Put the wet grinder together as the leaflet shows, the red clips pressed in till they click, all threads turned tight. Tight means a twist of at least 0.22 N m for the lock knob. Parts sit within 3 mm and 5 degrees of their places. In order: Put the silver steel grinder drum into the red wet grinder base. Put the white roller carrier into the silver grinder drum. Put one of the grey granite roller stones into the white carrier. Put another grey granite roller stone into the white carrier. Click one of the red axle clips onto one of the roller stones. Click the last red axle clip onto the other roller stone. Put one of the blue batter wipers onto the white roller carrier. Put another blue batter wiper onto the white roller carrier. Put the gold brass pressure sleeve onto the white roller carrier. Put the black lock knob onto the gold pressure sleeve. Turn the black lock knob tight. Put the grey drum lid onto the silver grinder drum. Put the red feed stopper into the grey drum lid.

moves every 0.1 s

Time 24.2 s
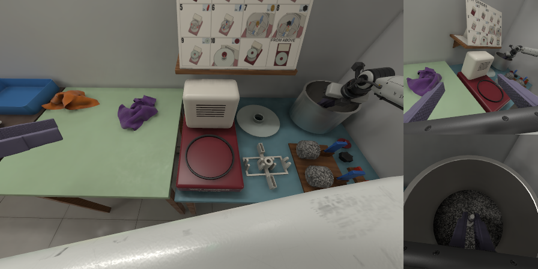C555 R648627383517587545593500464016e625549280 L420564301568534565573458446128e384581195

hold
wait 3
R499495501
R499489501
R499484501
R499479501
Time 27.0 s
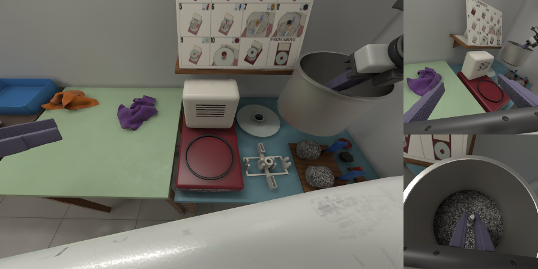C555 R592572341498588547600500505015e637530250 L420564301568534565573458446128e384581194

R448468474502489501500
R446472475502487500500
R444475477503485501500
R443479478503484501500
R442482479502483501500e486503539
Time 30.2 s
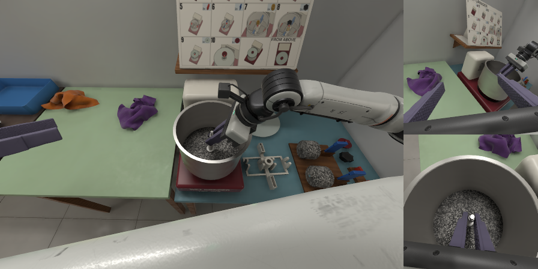C555 R507603318456588517536500593015e610555295 L420564301568534565573458446128e384581195

R501499499
R500497499
R499497499
R499498499e501499498
R501500499e502500497
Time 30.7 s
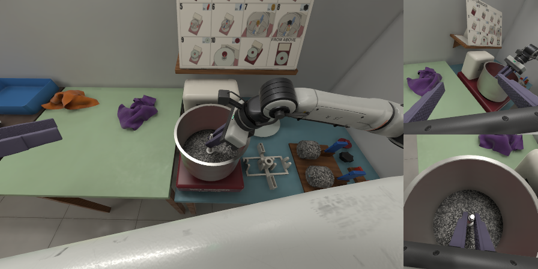C555 R507608318455588517536500593015e611557294 L420564301568534565573458446128e384581195

R501499499e502500497
R501496500e502499498
Re502499498
Re502499498
Re503498498
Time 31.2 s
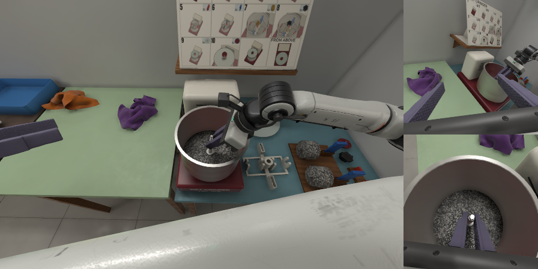C555 R507609318455588517535500594015e611558294 L420564301568534565573458446128e384581195

hold
R502492499500500500500
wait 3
R502492498
hold
hold
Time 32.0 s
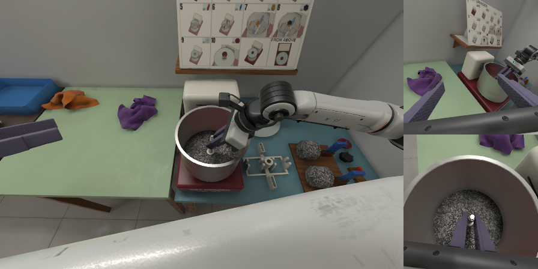C555 R507609318455588517535500594015e611558293 L420564301568534565573458446128e384581195

hold
R501492498500500500520
R500499499
hold
hold
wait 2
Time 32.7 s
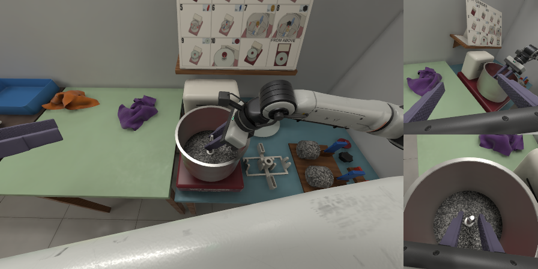C555 R507609318455588517535500594035e611558294 L420564301568534565573458446128e385582195

hold
R500496499500500500500
R499487500500500501500
R499474501
R500462500500500500503
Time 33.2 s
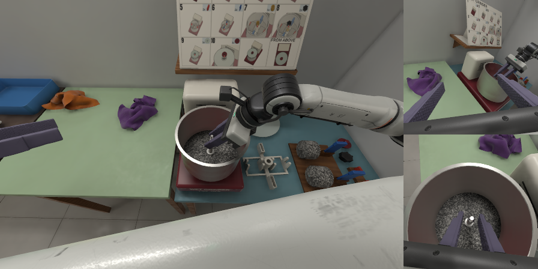C555 R507605318454587517535500594035e611555295 L420564301568534565573458446128e384581195

R504457499499505499500
R511458499497513497512
R525469497495520495500
R542483493493524494509
R553491491492526495500
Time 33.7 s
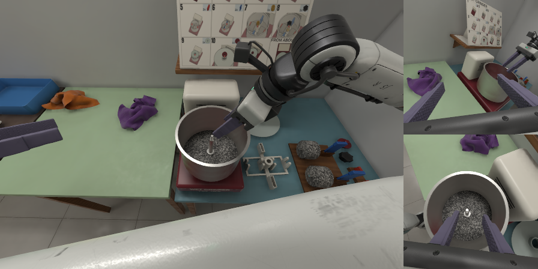C555 R518585316465591523560503580056e613546296 L420564301568534565573458446128e385581195

R555494490492527495509
R554495490492527494500
R553495490492526494508
R550499491491526495500
R546504492491526495508
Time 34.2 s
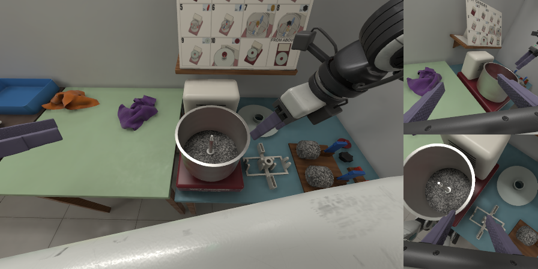C555 R547582311485597521591505540073e627539280 L420564301568534565573458446128e384582195

R541509494492526494500
R536515495492525494500
R531525497494517496500
R527537499498507498500
R519550503
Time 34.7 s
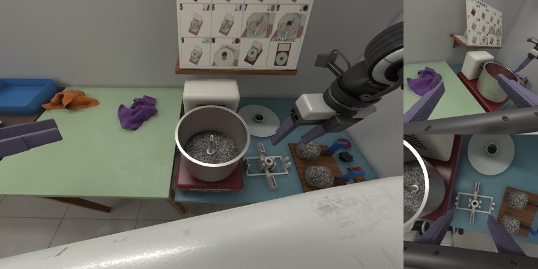C555 R566594309498599512600501505081e633537266 L420564301568534565573458446128e384581195

R510560506
R504563508
R500561508
R498549506
R498533504
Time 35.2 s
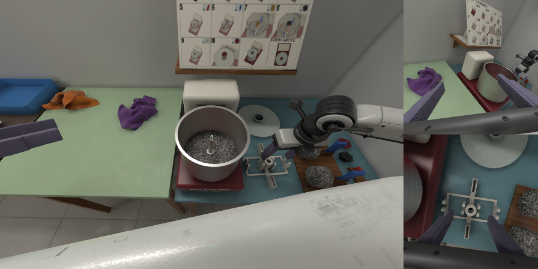C555 R569626312499599512600501505081e633543266 L420564301568534565573458446128e384581195

R499517502
R499506501
hold
hold
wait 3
R501501501
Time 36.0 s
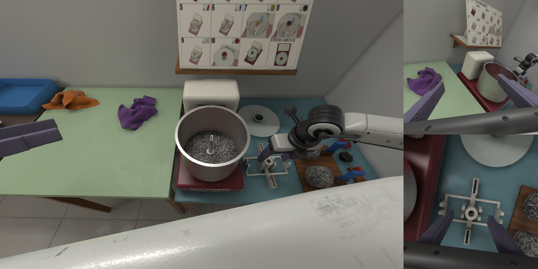C555 R569630313499599513600501505081e632544267 L420564301568534565573458446128e384581195

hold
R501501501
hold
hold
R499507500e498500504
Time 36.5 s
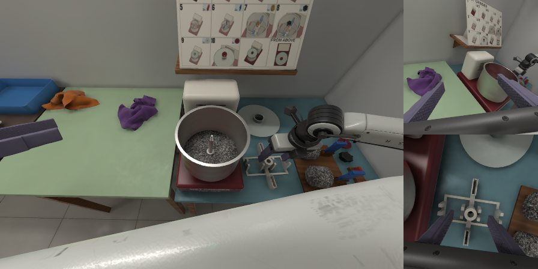C555 R569630313499599513600501505081e632544267 L420564301568534565573458446128e384581195

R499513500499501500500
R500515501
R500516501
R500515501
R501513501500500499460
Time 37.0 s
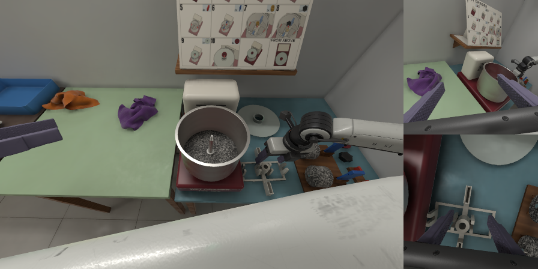C555 R568637314498599512600502505081e631546270 L420564301568534565573458446128e385582195

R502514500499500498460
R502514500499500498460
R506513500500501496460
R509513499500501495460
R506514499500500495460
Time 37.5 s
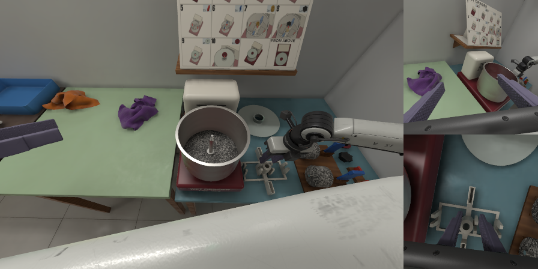C555 R568637315495599512600504505039e632546270 L420564301568534565573458446128e385582196

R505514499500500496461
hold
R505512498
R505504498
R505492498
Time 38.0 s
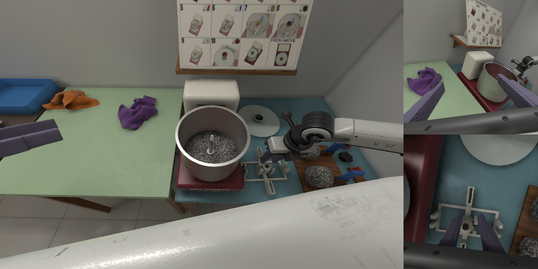C555 R569637314497599512600503504024e632546269 L420564301568534565573458446128e385581195

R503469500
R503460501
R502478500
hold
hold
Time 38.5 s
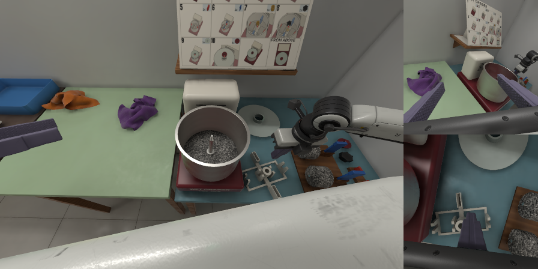C555 R570625314499599512600501505000e633542267 L420564301568534565573458446128e384581195

R497500493498496500527 L500500500
R493500486496491499540
R490504479494487498540
R488508476492485499540
R492511482493488499540
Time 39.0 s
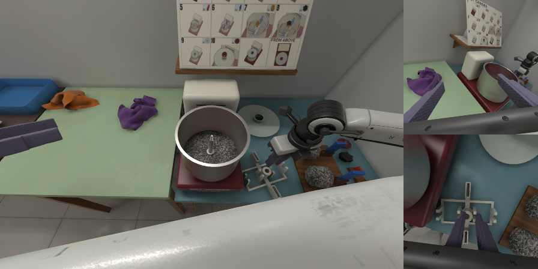C555 R566627307499600505598500520023e631545269 L420564301568534565573458446128e384581195

R497511491496493499540
R499508497499497499529
R500503499500499500500
R500500500
hold
